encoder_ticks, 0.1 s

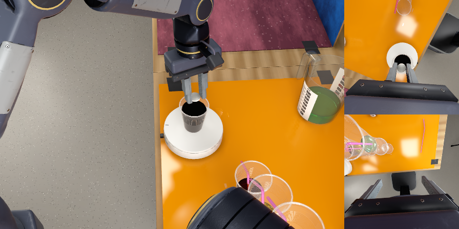R joints -32 34 6 81 -20 79 43, 445 7 1074, 0 0 -100, 0 -100 0, 110. L joints 19 33 -23 80 7 60 68, 460 475 916, 7 -16 -99, -94 -34 -1, 24. Torso joints 510. Camera 395 -80 1575, 1 61 -79, 100 -4 -2
1688,2436,2121,2964,1823,2946,2543,110,2268,2421,1782,2959,2131,2726,2822,24,510

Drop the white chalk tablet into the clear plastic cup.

1688,2436,2121,2965,1823,2945,2543,110,2264,2416,1781,2972,2130,2721,2824,20,510
